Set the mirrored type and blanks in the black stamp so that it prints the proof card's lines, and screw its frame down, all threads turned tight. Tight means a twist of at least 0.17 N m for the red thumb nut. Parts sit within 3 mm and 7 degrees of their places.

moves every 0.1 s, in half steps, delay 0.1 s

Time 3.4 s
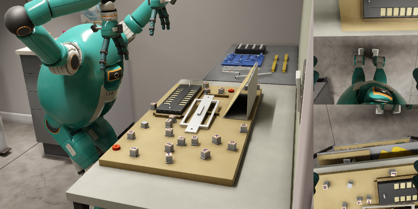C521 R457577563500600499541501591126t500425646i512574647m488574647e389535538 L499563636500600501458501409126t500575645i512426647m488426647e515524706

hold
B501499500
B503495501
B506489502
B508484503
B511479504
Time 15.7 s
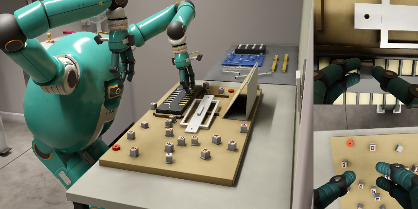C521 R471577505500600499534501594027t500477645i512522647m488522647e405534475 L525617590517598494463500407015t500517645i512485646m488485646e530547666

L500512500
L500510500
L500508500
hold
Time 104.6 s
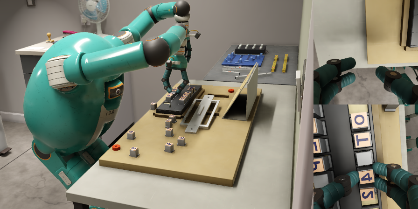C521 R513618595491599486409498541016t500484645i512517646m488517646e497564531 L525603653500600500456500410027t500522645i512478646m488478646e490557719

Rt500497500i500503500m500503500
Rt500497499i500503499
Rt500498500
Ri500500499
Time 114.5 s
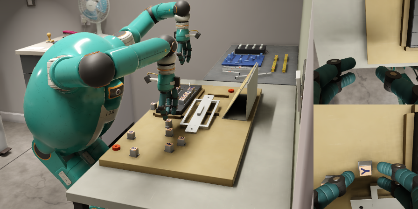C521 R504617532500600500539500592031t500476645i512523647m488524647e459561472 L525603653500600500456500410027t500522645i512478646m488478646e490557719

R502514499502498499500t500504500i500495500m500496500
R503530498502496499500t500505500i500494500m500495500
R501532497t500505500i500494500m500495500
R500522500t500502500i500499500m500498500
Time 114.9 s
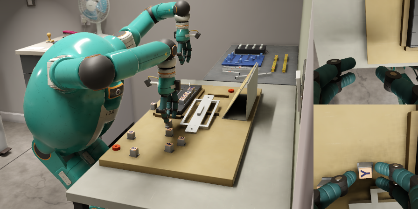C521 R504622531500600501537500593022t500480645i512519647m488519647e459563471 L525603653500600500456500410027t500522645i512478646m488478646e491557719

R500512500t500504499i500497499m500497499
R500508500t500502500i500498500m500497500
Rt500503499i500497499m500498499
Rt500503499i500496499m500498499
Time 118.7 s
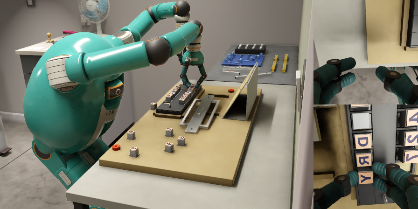C521 R532617606499600500406499535016t500483645i512516646m488516646e497566540 L525603653500600500456500410027t500522645i512478646m488478646e490557719

R500504500
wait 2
Rt500503499i500498499m500499500
Rt500501500i500499500
Rt500499500i500501500m500501500
Rt500498500i500502500m500502500
Rt500496500i500504500m500504500
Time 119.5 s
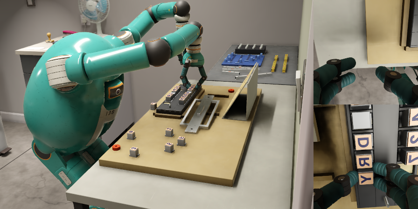C521 R532618606499600500406499535018t500482645i512517646m488517646e497567540 L525603653500600500456500410027t500522645i512478646m488478646e490557719

Ri500503500
R500498500i500503500m500502500
hold
Rt500499500
Rm500501500
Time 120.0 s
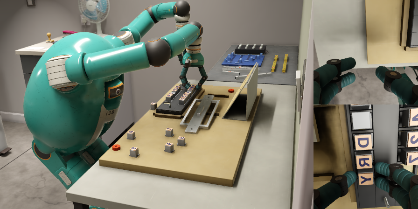C521 R532618606499600500406499535026t500478645i512521646m488521646e497566540 L525603653500600500456500410027t500522645i512478646m488478646e490557719

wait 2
R500480496500502500500t500497500i500503500m500503500
R496462483
R486458449500504500500t500498500i500502500e494472449
R476468411500506500500e488478408
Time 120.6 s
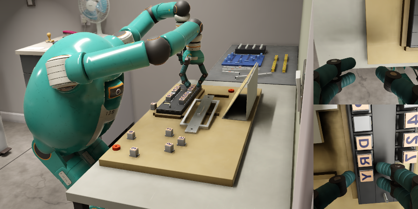C521 R532614604499600500407499536030t500476645i512523646m488523646e497564539 L525603653500600500456500410027t500522645i512478646m488478646e490557719

R471478388500506500500e479490383
R467488379500506500500e472496383
R467492379498506501500e462498386
R468496378498506501500e454500389
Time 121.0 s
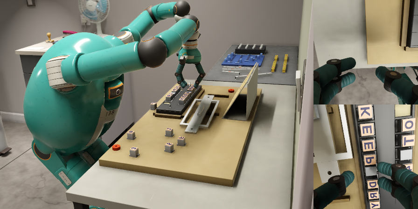C521 R527609582500600500408500540031t500475645i512523647m488524646e493561516 L525603653500600500456500410027t500522645i512478646m488478646e490557719

R468500378501508502500
R468500378500508500500
R467498376498506501500
R467502376498506501500e423502414
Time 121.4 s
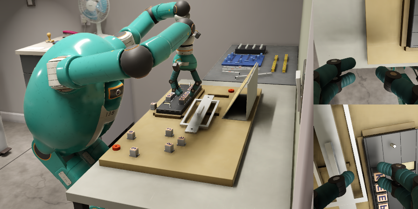C521 R520608556500600500411500545031t500475645i512523647m488524646e482563492 L525603653500600500456500410027t500522645i512478646m488478646e491557719

R468500378500506500500e416498421
R468500378500508500500e415502431
R468502378498508501500e413504439
R468502378498506501500e408502445
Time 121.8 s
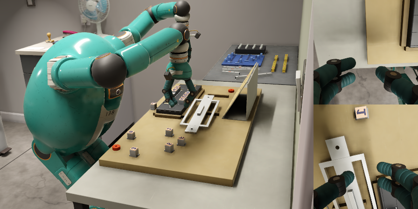C521 R514608529500600501413500550031t500475645i512523647m488524646e464563474 L525603653500600500456500410027t500522645i512478646m488478646e490557719

R468504378499506498500e410500456
R468510378499508498500e410500463
R470518384
R473526396498506501500
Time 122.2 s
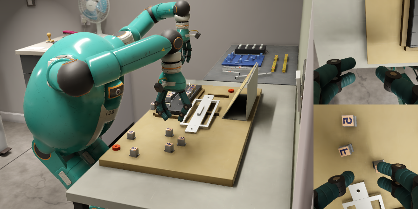C521 R507610500501600501416500555031t500475645i512523647m488524646e440564462 L525603653500600500456500410027t500522645i512478646m488478646e490557719

R480532429
R491536463
R497524488
R501508497500502500500
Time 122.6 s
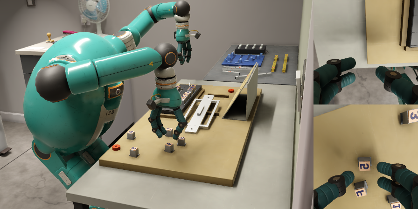C521 R504616487500600500417500556031t500475645i512523647m488524646e434565460 L525603653500600500456500410027t500522645i512478646m488478646e490557719

R500500500
hold
R500502500t500504500i500496500m500496500
R499516503t500505500i500495500
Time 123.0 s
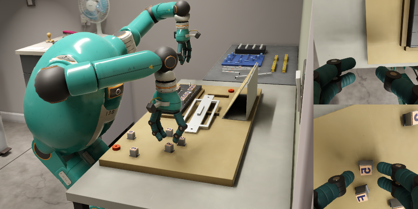C521 R504617486500600500418500557031t500476645i512523647m488524646e433566460 L525603653500600500456500410027t500522645i512478646m488478646e490557719

R499530503497500499500m500496500
R499530503t500505500i500495500m500496500
R500522500t500501500i500499500m500499500
R500514500t500503499i500497499m500498499
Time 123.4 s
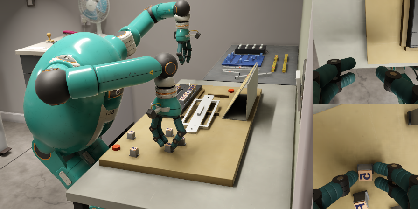C521 R503622487500600499418501557020t500481645i512518647m488519646e433567460 L525603653500600500456500410027t500522645i512478646m488478646e490557719

R500508500t500504499i500497499m500497499
hold
hold
hold
R500482500
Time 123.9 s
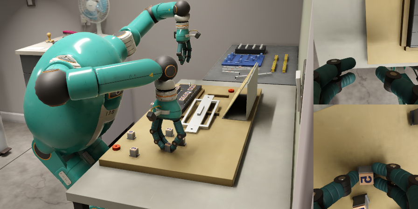C521 R503624487500600499418501557017t500483645i512516646m488517646e433568460 L525603653500600500456500410027t500522645i512478646m488478646e490557719

R502458503500498500500i500497500
R505432518500496500500
R506420539500496500500e524472511
R510444574502494499500
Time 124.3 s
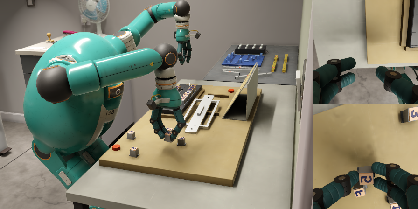C521 R504611491500600499417501555016t500483645i512516647m488517646e436564461 L525603653500600500456500410027t500522645i512478646m488478646e490557719

R515478607503494501500
R517498622501494502500
R518500624501494502500
R517500622501494502500e582494538
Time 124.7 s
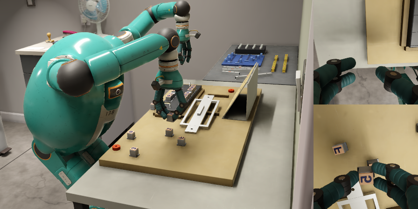C521 R507608512500600499414501552016t500483645i512516647m488517646e446564465 L525603653500600500456500410027t500522645i512478646m488478646e491557719

R515500623502494499500
R515500623502494499500
R516500621503494501500
R517500622501494502500
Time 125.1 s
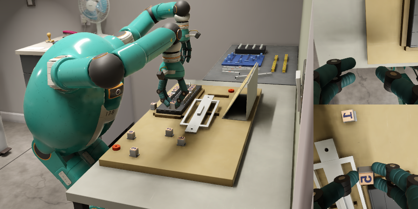C521 R509608538501600500412501548016t500483645i512516647m488517646e465563475 L525603653500600500456500410027t500522645i512478646m488478646e491557719

R517500622500494500500e580492579
R517498622502494499500e570486586
R516498621502494499500e563490590
R516500621502494499500e559494598
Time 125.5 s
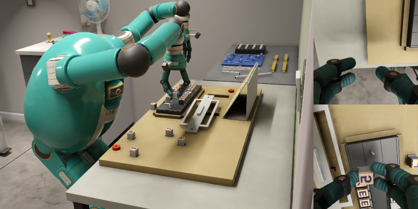C521 R513608564500600500410500544016t500483645i512516647m488517646e482561493 L525603653500600500456500410027t500522645i512478646m488478646e491557719

R516502621502494499500e548492604
R516500621502494499500e541490607
R516500621502494499500e533494610
R517500615502494499500e525498608
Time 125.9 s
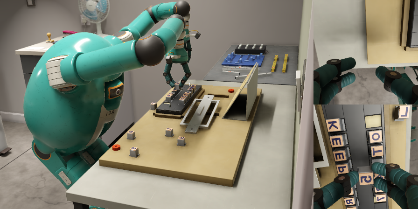C521 R516608590500600500408500540016t500483645i512516647m488517646e493559516 L525603653500600500456500410027t500522645i512478646m488478646e491557719

R515504605502494499500e516500602
R511512576
R505522544502498499500
R502514518
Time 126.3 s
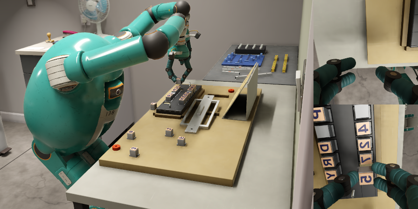C521 R518611611501600500407500536016t500483645i512516647m488517646e496560538 L525603654500600500456500410027t500522645i512478646m488478646e491557719

hold
hold
hold
R502508499498500501500
R501516497497500502500
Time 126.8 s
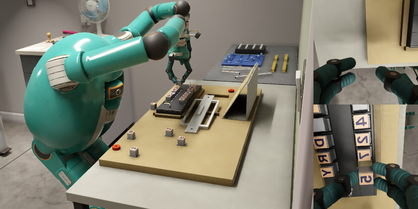C521 R518611611501600501407500536016t500483645i512516647m488517646e496561539 L525603653500600500456500410027t500522645i512478646m488478646e491557719

R501520497496500505500
R502518499496498505500
R502516499
R500514500
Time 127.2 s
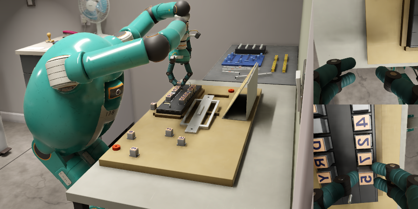C521 R518615611498600498407499536016t500483645i512516647m488517646e497563540 L525603653500600500456500410027t500522645i512478646m488478646e491557719

R499512498t500503499i500496498m500498500
R501510497i500497498
Ri500497499
hold
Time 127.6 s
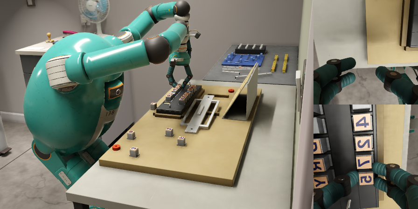C521 R518618611498600498407499536016t500483645i512516646m488517646e497564540 L525603653500600500456500410027t500522645i512478646m488478646e491557719

R500500500
hold
Rt500502500i500497499
Rt500501500i500499500m500499500
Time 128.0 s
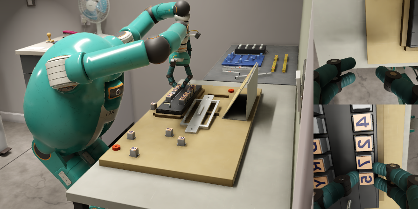C521 R518618611498600498407499536016t500483645i512516646m488517646e497564540 L525603653500600500456500410027t500522645i512478646m488478646e491557719

Rt500499500i500501500m500501500
Rt500498500i500502500m500502500
Rt500497500i500504500m500504500
Rt500497500i500503500m500503500
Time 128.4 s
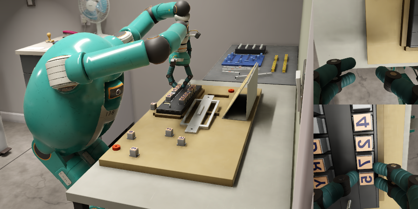C521 R518618611498600498407499536019t500482645i512518647m488519646e497564540 L525603653500600500456500410027t500522645i512478646m488478646e491557719

Rt500497500m500501500
Ri500501500
Ri500501500
Rt500499500
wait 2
R500482500t500499500i500501500m500501500 L491502482m500501500
R501462494 L480504458
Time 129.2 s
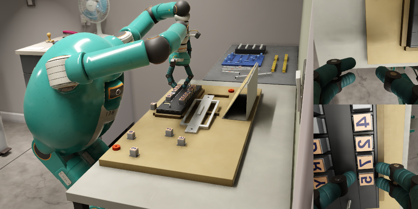C521 R518618611498600498407499536026t500478645i512521647m488521646e497564540 L525603653500600500456500410027t500522645i512478646m488478646e491557719

R498446468 L466506429499500498500
R494442439e489468443 L455508405498500497500
R491450413e485472417 L447510389498500497500
R489466395e478480400 L444510384498500497500
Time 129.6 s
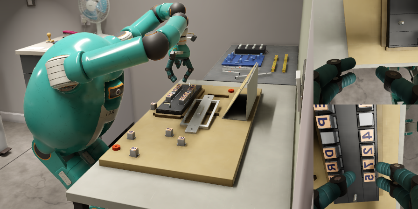C521 R518607604498600498407499536027t500477645i512522647m488522646e496559534 L519604640501600499456500410026t500522645i512478646m488479646e501555712

R488482386500500500500 L444512384
R489488383 L444510384496500498500e583474370
R487494384500498500500 L443510382496500498500e569470360
R488496386 L442510385e555472353
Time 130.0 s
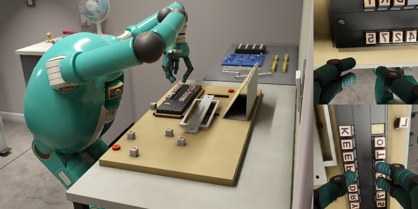C521 R516602578499600499407499535027t500477645i512522647m488522646e488557506 L506607612505600498455501410026t500522645i512478646m488479646e525549681

R488498386500500500500 L442512385497500499500e538478345
R489500383502500499500 L442512385496500498500
R489502383 L444522391498500497500
R487500384 L453532404498500497500
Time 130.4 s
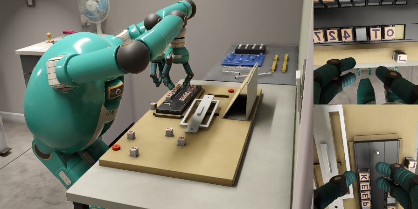C521 R514602556499600500406500535027t500477645i512522647m488522646e480559491 L496609590506600497456500410026t500522645i512478646m488479646e531545655

R488500386 L470540439
R488500386499498498500e424504437 L487542473497500499500
R490500392 L496528493e501510487
R490500404 Le499498498
